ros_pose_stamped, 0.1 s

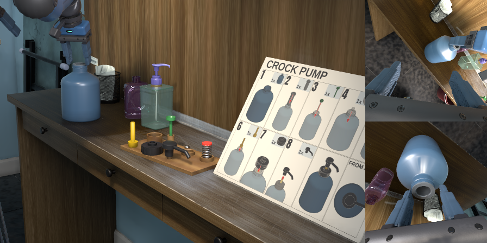R 638 -135 186, 34 -1 -94, 3 100 0, 51. L 514 47 265, 51 -40 -76, -13 -91 39, 94. Base. Camera -1035 -781 483, 95 18 -27, 19 -98 1
right_pose: {position: {x: 0.6381, y: -0.1355, z: 0.1863}, orientation: {x: 0.015, y: 0.985, z: -0.004, w: 0.170}}
right_gripper: {position: 0.0510}
left_pose: {position: {x: 0.5137, y: 0.0472, z: 0.2646}, orientation: {x: 0.939, y: -0.008, z: 0.273, w: 0.209}}
left_gripper: {position: 0.0940}
base: {forward: 0.0000, left: 0.0000, turn_left: 0.000}

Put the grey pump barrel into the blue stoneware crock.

right_pose: {position: {x: 0.6376, y: -0.1370, z: 0.1822}, orientation: {x: 0.015, y: 0.986, z: -0.004, w: 0.168}}
right_gripper: {position: 0.0571}
left_pose: {position: {x: 0.5146, y: 0.0468, z: 0.2640}, orientation: {x: 0.939, y: -0.008, z: 0.273, w: 0.209}}
base: {forward: 0.0001, left: 0.0000, turn_left: 0.000}
